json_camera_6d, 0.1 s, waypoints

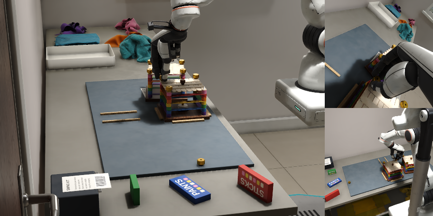R 0 -119 1913, -1 94 35, -37 -33 87, 11, tips 21 50 176, 34 81 178, 8 83 178, -15 61 79, -31 59 72. Base. Camera 711, 0 -93 -36
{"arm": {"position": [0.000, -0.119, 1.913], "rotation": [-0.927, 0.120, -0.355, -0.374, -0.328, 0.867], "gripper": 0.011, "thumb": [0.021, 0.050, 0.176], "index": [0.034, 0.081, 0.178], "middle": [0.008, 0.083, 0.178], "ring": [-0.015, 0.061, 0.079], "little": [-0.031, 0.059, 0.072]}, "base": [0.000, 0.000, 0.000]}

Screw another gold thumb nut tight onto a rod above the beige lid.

{"arm": {"position": [-0.001, -0.119, 1.913], "rotation": [-0.931, -0.131, 0.341, 0.365, -0.326, 0.872], "gripper": 0.000, "thumb": [0.023, 0.065, 0.172], "index": [0.032, 0.075, 0.176], "middle": [0.009, 0.074, 0.174], "ring": [-0.015, 0.062, 0.079], "little": [-0.030, 0.059, 0.073]}, "base": [0.000, 0.000, 0.000]}
